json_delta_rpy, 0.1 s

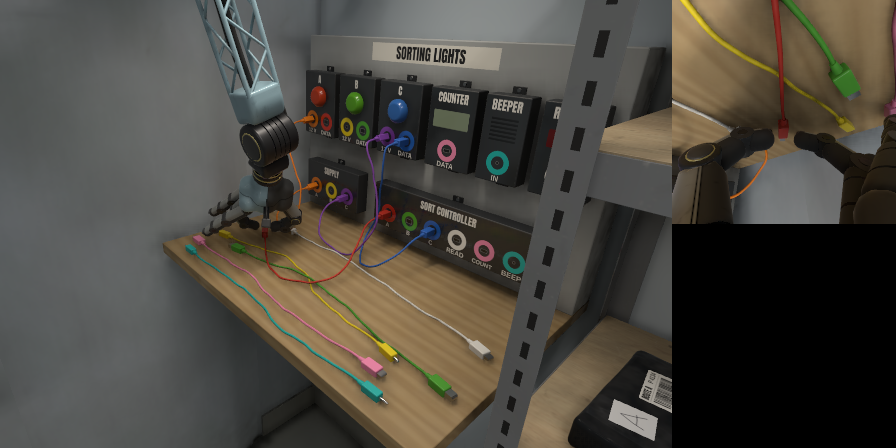R 708 296 24, 19 46 -87, -84 53 10, 23, tips 0 -24 158, 30 125 157, 0 22 160, -30 120 162. Camera 255 -535 447, 57 71 -40, 79 -62 3

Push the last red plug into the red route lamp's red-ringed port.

{"arm": {"position": {"x": 0.0, "y": 0.0, "z": -3.6}, "rotation": {"roll": 0.2, "pitch": -0.2, "yaw": -0.1}}}
